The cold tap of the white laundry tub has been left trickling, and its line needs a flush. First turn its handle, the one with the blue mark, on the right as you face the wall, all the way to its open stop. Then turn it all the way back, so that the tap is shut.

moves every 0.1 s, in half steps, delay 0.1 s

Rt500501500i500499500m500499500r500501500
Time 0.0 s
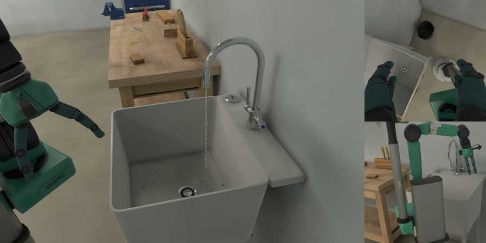C535 R437585352530595494421521442126t518426647i518574647m482574647r482426647e366519409

R510502509499496498500t500512500i500488500m500488500r500512500
R529508522496488495500
R552514541494480492500t500510499i500490499m500490499r500510499
R569518555493472490500t500506499i500490499m500490499r500510499
R581518565493468488500t500505500i500489500m500489500r500511500
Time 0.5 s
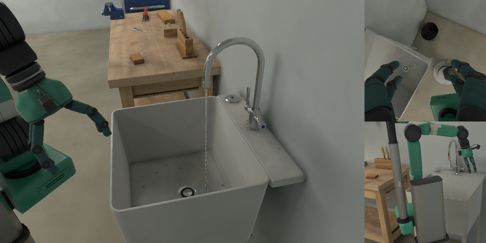C535 R444587358534594495428522434104t518440647i518560647m482560647r482440647e366519409

R587520569490466487500t500505500i500488500m500488500r500512500
R590520572489464485500t500507500i500488500m500488500r500512500
R593518573490462482500t500508500i500488500m500488500r500512500
R593518573491464484500t500508500i500488500m500488500r500512500
R593518573491464484500t500509500i500488500m500488500r500512500
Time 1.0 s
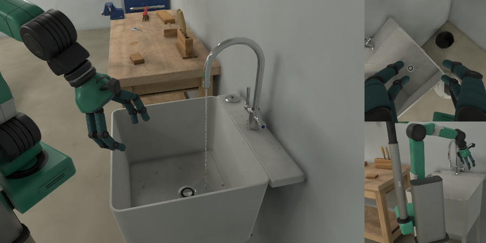C535 R467592376545589499455522414076t518450646i518542647m482542647r482458647e370519406

R593518573491464484500t500509500i500488500m500488500r500512500
R592518571491462484500t500509500i500495500m500495500r500505500
R592518571491462484500t500512500i500495500m500495500r500505500
R592518571491462484500t500512500i500496500m500496500r500504500
R592518571491464484500t500503500i500493499m500493499r500507499
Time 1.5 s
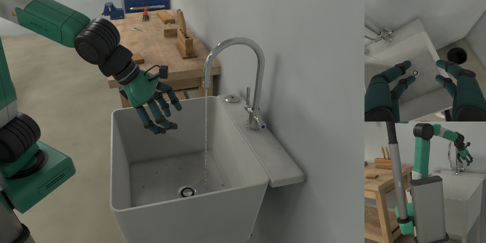C535 R490596394555583507487517402047t518466647i518530647m482530647r482470647e384520403

R593520573490464482500t500513497i500477493m500477493r500523493
R594522573490462482500t500506499i500493498m500493498r500507498
R595522570491462484500t500515496i500486495m500486495r500514495
R595524570491462484500t500496502i500513504m500513504r500487504
R595528570491464484500t500494502
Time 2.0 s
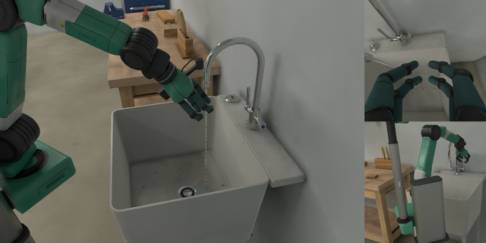C535 R514601413561577519520508402015t518481644i518513642m482513642r482487642e403525404

R595530570492468486500
R597532567493476490500
R590532561497486493500
R581532557
R567530545
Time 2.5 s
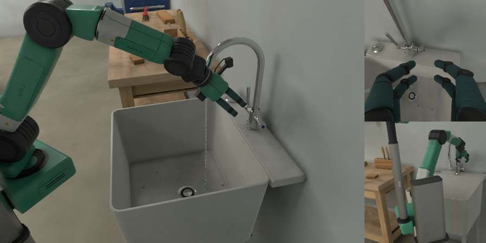C535 R537609430562574527540500408038t518473647i518527647m482527647r482473647e425537409

R554528535
R539520525
R524512516
R512506508
hold
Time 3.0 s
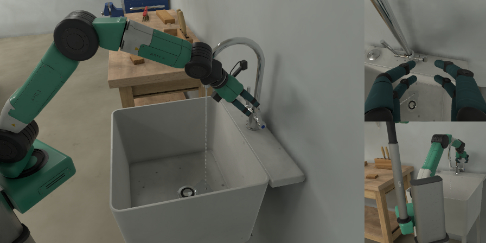C535 R547614437562573528540500409038t518473647i518527647m482527647r482473647e436547413

hold
hold
R511510504t500505500i500494500m500494500r500506500
R523524508
R532536513t500505500i500494500m500494500r500506500
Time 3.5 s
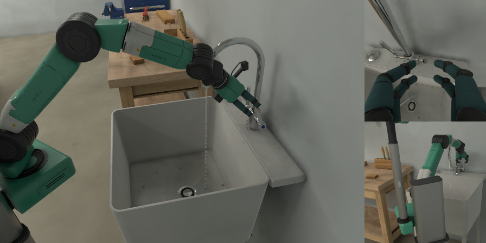C535 R549616438563573528540500408033t518476647i518524647m482524647r482476647e437548413

R532538514t500505500i500494500m500494500r500506500
R530536513t500505500i500494500m500494500r500506500
R529534511t500505500i500494500m500494500r500506500
R524528511t500505500i500494500m500494500r500506500
R519520509t500505500i500494500m500494500r500506500
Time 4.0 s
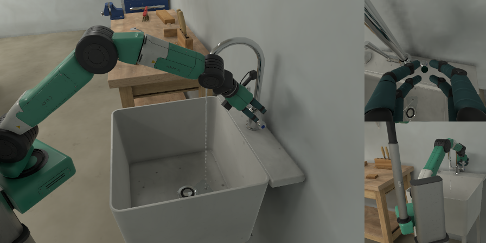C535 R557625441562573528540500408016t518484646i518516647m482516647r482484647e445557415

R511512506t500505500i500494500m500494500r500506500
R507508501t500505500i500494499m500494499r500506499
Rt500505500i500494499m500494499r500506499
Rt500505500i500495500m500495500r500505500
Rt500505500
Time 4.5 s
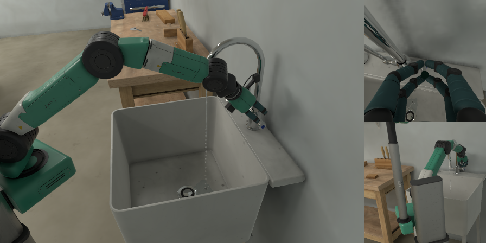C535 R559627442562573528540500408000t518492647i518507646m482507647r482493647e448560416

R500500500t500504498i500494497m500493497r500507497
Rt500508497i500488495m500488495r500512495
Rt500504498i500493497m500493497r500507497
hold
R496504500
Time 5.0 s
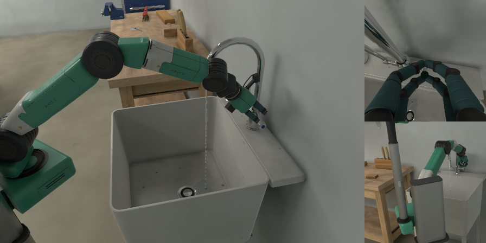C535 R559627442563573528540500408000t518494647i518506647m482506647r482494647e448560416

R488508497498500501500m500494497r500506497
R478516494497500503500i500495497
R469524494498500505500
R465538494499500507500t500515492i500479488m500479488r500521488
R467548495497500508500t500525484i500465476m500465475r500535475
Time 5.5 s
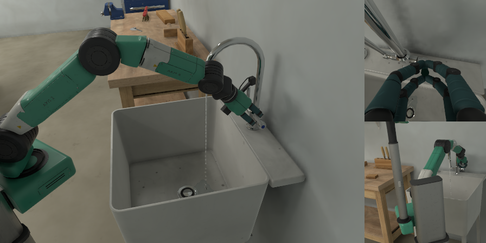C535 R555630441561574527540500408000t519494646i518506646m482506647r482494647e446558416

R476554495497500508500t500530480i500458468m500458467r500542467
R484552498497498508500
R489546500
R494536502i500459469m500460469r500540469
R499530503500500504500t499524485i500464475m500464475r500536475
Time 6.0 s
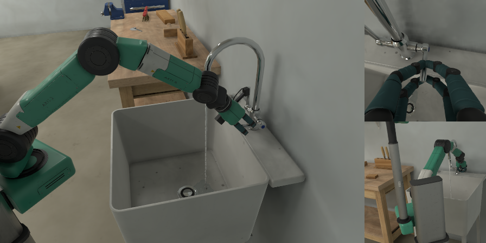C535 R550639440559577526541499409000t519496645i518505645m482504646r482495646e446558416

R500528504t499520488i500468480m500469480r500531480
R500528504t499517492i500474486m500475486r500526485
Rt499515492i500475487m500476487r500525486
Rt499516491i500474485m500475485r500527484
Rt499518490i500472484m500473484r500528483
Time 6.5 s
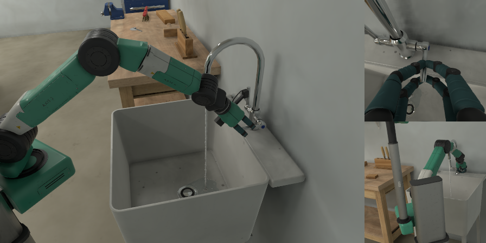C535 R550640440560576526540500408000t520495646i518506646m482504646r482494647e447559416

Ri500471483m500472483r500529482
R502520504t499519489i500470482m500471482r500530481
R500512504t499520489i500469481m500470481r500531481
R500502504t499521488i500468480m500470480r500532479
R505484507499500503500i500467479m500469479r500533478
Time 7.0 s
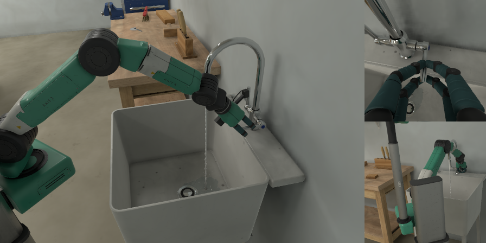C535 R550640440559577526540500408000t520496646i518506646m482504646r482494647e446559416

R509466507502500499500t499522487i500466478m500468478r500534477
R517452508503500497500t499522486i500465477m500467477r500535476
R524448505502500495500t499523485i500465476m500466476r500536475
R534452507501500493500t499524485i500464475m500465475r500537474
R541460509503500492500t500525484i500463474m500464474r500538473
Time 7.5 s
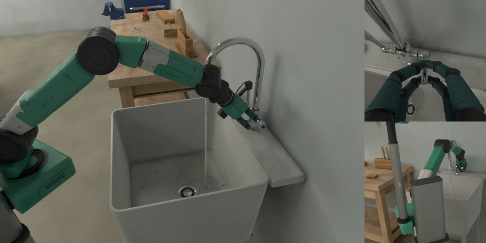C535 R553632441560576526540500408000t519496646i518505646m482504646r482495646e446558416

R545468509503500492500i500462473m500463473r500538472
R548476510503500492500t500526483i500461472m500462472r500539471
R546484511t500526482i500461471m500462471r500539470
R543492510502500495500t500521486i500468478m500469478r500532477
R535498506502500495500t500514491i500476486m500477486r500524485
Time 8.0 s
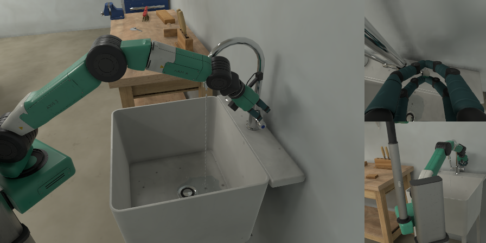C535 R563626443563572528541500409000t519496645i518505646m482504646r482495646e450563416

R528502505t499507495i500486492m500487492r500514492
R524502505t499509495i500484492m500486492r500516492
R522502506t499517489i500472480m500471480r500531480
Rt500525483i500462469m500461470r500541470
hold
